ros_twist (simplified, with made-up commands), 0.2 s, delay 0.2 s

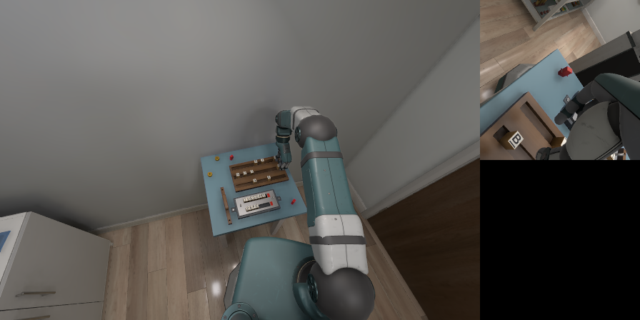R 562 129 88, -1 22 -98, -85 -52 -10, 22, tips 15 21 124, 15 73 125, 7 44 74. Base. Head 14 56. Camera 9 191 899, 54 14 -83, 25 -97 0

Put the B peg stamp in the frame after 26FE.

twist: {linear: {x: 0.011, y: -0.004, z: -0.047}, angular: {x: -0.02, y: 0.00, z: -0.05}}
gripper: {position: 0.022}
thumb: {thumb_x: 0.000, thumb_y: 0.000, thumb_z: 0.000}
index: {index_x: 0.000, index_y: 0.000, index_z: 0.000}
middle: {middle_x: 0.000, middle_y: 0.000, middle_z: 0.000}
cmd_vel: {linear: {x: 0.000, y: 0.000}, angular: {z: 0.00}}
head: {pan: 0.00, tilt: 0.00}
